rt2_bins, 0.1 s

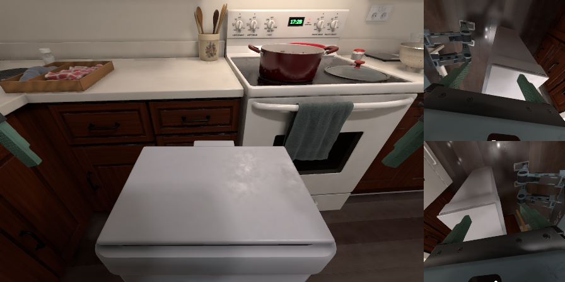R 398 -279 992, -1 26 -97, -100 0 1, 108. L 400 281 992, -1 -26 -97, 100 0 -1, 108. Base. Head 0 35. Camera 245 0 1177, 81 0 -58, 0 -100 0

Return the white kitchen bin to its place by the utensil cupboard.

1 128 128 128 128 128 128 4 128 128 128 128 128 128 6 128 128 128 128 128
